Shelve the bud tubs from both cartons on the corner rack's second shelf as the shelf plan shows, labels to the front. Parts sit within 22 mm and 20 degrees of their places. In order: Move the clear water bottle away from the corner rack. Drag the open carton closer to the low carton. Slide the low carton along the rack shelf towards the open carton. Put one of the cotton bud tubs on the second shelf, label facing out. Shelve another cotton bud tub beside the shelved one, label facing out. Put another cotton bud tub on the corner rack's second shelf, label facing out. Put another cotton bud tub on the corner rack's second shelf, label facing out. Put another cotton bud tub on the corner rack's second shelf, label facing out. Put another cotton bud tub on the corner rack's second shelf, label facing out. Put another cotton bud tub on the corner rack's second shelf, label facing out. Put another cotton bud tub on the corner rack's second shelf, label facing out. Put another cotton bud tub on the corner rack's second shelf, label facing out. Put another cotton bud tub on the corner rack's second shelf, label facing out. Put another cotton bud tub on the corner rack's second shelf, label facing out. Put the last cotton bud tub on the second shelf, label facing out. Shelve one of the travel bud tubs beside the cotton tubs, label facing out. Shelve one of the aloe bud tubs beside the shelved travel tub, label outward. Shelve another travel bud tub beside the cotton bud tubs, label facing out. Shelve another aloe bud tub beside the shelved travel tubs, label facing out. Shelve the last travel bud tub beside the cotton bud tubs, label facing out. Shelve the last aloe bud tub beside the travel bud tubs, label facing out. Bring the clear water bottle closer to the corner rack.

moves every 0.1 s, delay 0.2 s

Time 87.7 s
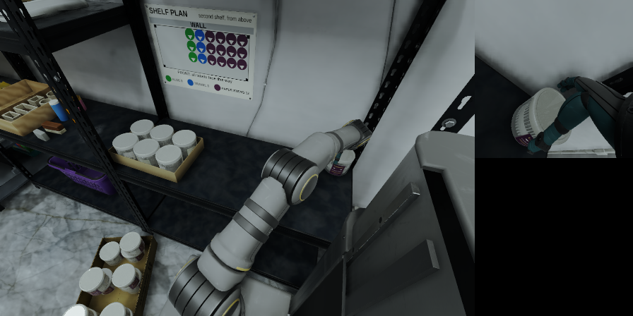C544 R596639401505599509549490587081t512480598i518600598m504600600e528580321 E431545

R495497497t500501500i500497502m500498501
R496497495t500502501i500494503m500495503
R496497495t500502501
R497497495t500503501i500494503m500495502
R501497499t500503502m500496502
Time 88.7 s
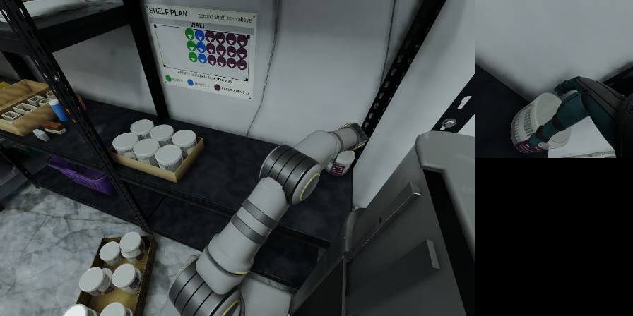C544 R595637402508598515548483586081t513487602i517590604m503590605e526575318 E431545

R498492499t500499500m500501500
R495484495t500496498i500504498m500503498
R492476491497500501500t500495497i500506497m500505497
R491473488494500503500t500499499i500503498m500502499
R490475484489500506500t500495497i500508495m500506497
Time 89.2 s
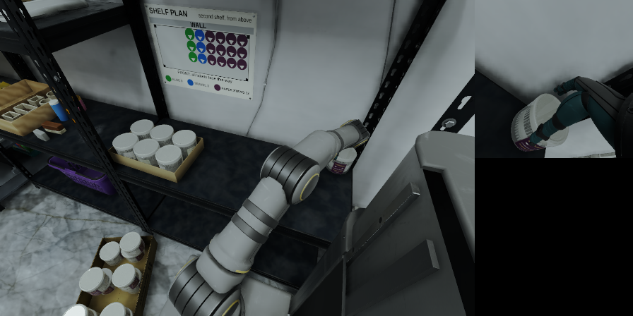C544 R596635402508598515548483586081t513487602i517589604m503591604e526576319 E431545

R490480481486500508500t501491495i501515491m500510494
R492487484488500507500t501490494i501514491m500509494
Rt502494496i500510493
Ri500503497
Rt499499499i500500499
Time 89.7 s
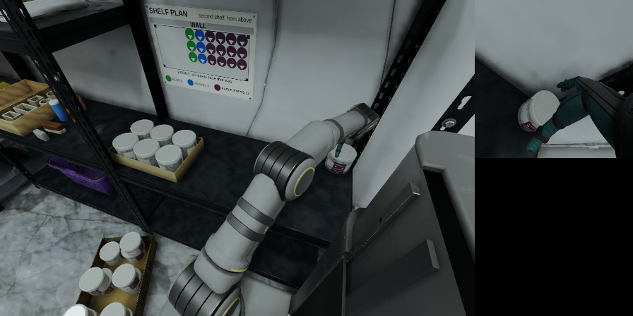C544 R592627396501600501549498587081t513477596i518601598m503602598e524573319 E431545

Rt498500499
hold
R489500499498501501500
R470502498495503504500
R448504496492504508500
R430505494490505510500
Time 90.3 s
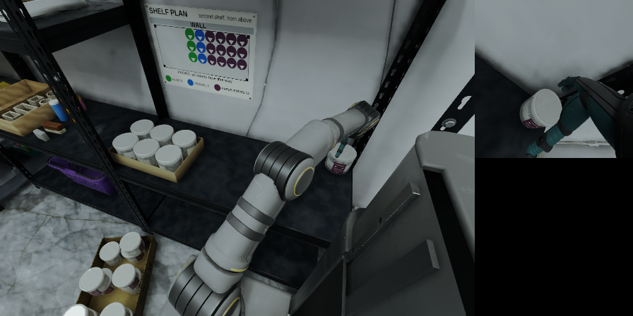C544 R592627395500600499549501587081t512477596i518602596m503603597e523573319 E431545

R419504491489505510500
R414502488490504509500
R412499484491502507500
R412498482492500505500
R412497480492498503500
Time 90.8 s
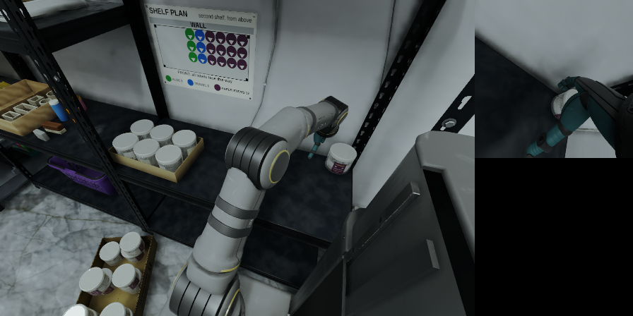C544 R566628392488599488553517583081t512477596i518602596m503603597e509562317 E431545

R412496478493496501500
R412497477494495500500
R412497475495494499500
R412499474495493498500
R412501473496492497500
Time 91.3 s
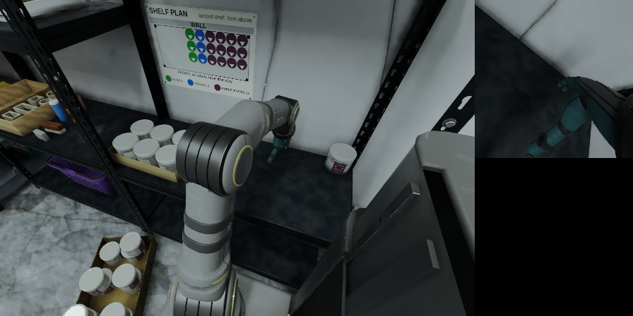C545 R533629383485597479551526582081t512477596i518602596m503603597e491553303 E431545

R413503472497491496500
R414506472498490495500
R415509471498489495500
R415513470499489495500
R416517469500489494500
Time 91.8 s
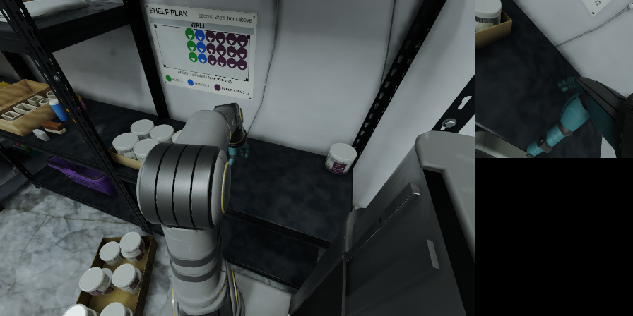C545 R495629372492596473543528586081t512477596i518602596m503603597e486549288 E431545

R417521469500489494500
R419526469501488494500
R421532469501488494500
R423537469502488495500
R426543469503488495500
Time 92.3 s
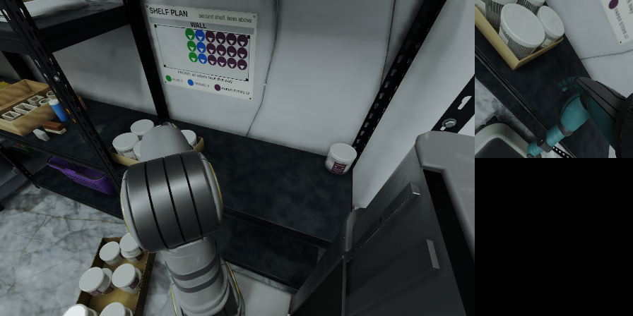C545 R463636360505596472532525592081t512477596i518602596m503603597e483548284 E431545

R429548470503488496500e465512532
R432553471504488497500e459518535
R436558473504488498500
R439562473504488499500
R443566475504488500500
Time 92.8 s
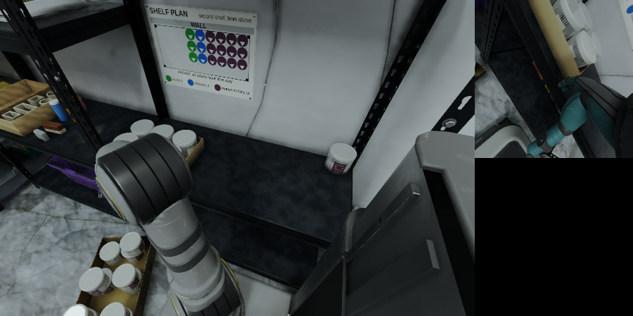C545 R435653348516596478518519597081t512477596i518602596m503603597e471552294 E431545

R447569477504488501500
R451572479505488502500
R454574480505488503500
R456576482505488504500e447558501
R458577483504487506500
